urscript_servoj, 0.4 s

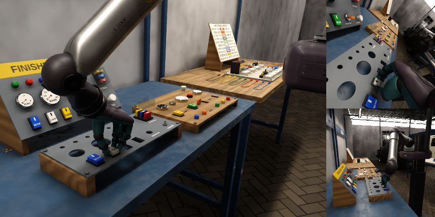R joints -34 78 23 63 131 -82 -18, 473 293 32, 0 -4 -100, -1 -100 4, 15, tips 15 32 123, 24 62 125, 7 62 125, -10 43 56, -22 42 51. Torso joints 866. Base. Camera 58 682 335, 53 -78 -33, -82 -57 4
servoj([-0.5862, 1.3552, 0.4063, 1.0996, 2.2784, -1.4239, -0.3207])
rq_move(215)
set_thumb([0.015, 0.032, 0.123])
set_index([0.024, 0.062, 0.125])
set_middle([0.007, 0.062, 0.125])
set_ring([-0.010, 0.043, 0.056])
set_little([-0.022, 0.042, 0.051])
set_torso([0.866])
set_base([0.000, 0.000, 0.0000])

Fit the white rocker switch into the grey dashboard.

servoj([-0.5888, 1.3765, 0.4044, 1.0829, 2.2746, -1.4181, -0.3229])
rq_move(253)
set_thumb([0.018, 0.053, 0.116])
set_index([0.022, 0.051, 0.121])
set_middle([0.006, 0.052, 0.120])
set_torso([0.865])
set_base([0.000, 0.000, -0.0001])
